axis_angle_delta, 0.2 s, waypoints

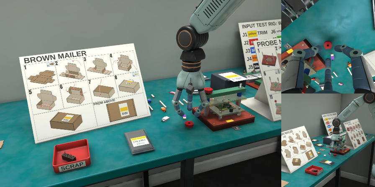R 368 149 63, -1 0 -100, 86 51 -1, 41, tips 0 -28 147, 25 14 147, -25 14 147. Base. Camera -232 486 424, 89 -24 -39, -28 -96 -5

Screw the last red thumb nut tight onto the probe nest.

position: -0.1 0.0 -0.9; rotation: 0.40 -0.91 -0.14 0.3; gripper: 4.1; thumb: 0.0 0.0 0.0; index: 0.0 0.0 0.0; middle: 0.0 0.0 0.0
